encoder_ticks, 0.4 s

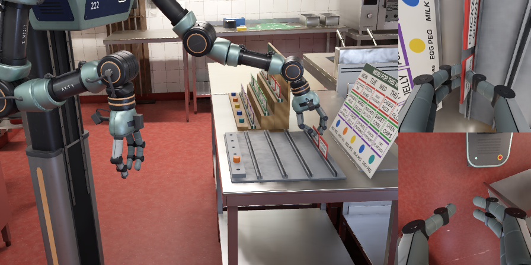R joints -24 2 133 2 -109 -89, 277 -241 169, 0 0 -100, -2 100 0, 26, tips 0 -22 146, 12 21 147, -12 21 147. L joints 33 12 44 6 -56 13, 645 385 70, 35 12 -93, -87 -32 -37, 2, tips 0 9 146, 12 -10 147, -12 -10 147. Torso joints 945. Base. Camera 763 -1056 594, -33 88 -35, 94 34 -4
1774,2071,3561,2073,809,1030,26,0,-22,146,12,21,147,-12,21,147,2419,2185,2548,2112,1412,2198,2,0,9,146,12,-10,147,-12,-10,147,945,0,0,2048

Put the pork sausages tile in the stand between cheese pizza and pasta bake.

1773,2070,3563,2072,809,1029,26,0,-23,146,12,21,146,-12,21,146,2345,2217,2757,2145,1263,2209,0,0,-3,141,12,-3,143,-12,-2,144,945,0,0,2048
